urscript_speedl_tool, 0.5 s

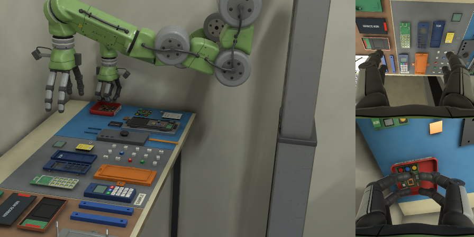R -244 711 1971, -1 100 0, -37 0 -93, 14, tips 18 -15 131, 18 15 130, -18 15 130, -18 -15 130. L -297 506 1409, 0 100 0, 20 0 98, 126, tips 18 74 147, 18 -74 147, -18 -74 147, -18 74 147. Base. Camera 1616, 1 37 93, 100 -4 0

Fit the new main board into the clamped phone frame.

speedl(in_tool([0.096, -0.054, -0.007, 0.00, 0.00, 1.34]), a=5) # right
rq_move(228) # right
set_thumb([0.000, 0.000, 0.000]) # right
set_index([0.000, 0.000, 0.000]) # right
set_middle([0.000, 0.000, 0.000]) # right
set_ring([0.000, 0.000, 0.000]) # right
speedl(in_tool([0.000, 0.000, 0.000, 0.00, 0.00, 0.00]), a=5) # left
rq_move(0) # left
set_thumb([0.000, 0.000, 0.000]) # left
set_index([0.000, 0.000, 0.000]) # left
set_middle([0.000, 0.000, 0.000]) # left
set_ring([0.000, 0.000, 0.000]) # left
set_base([0.000, 0.000, 0.000])
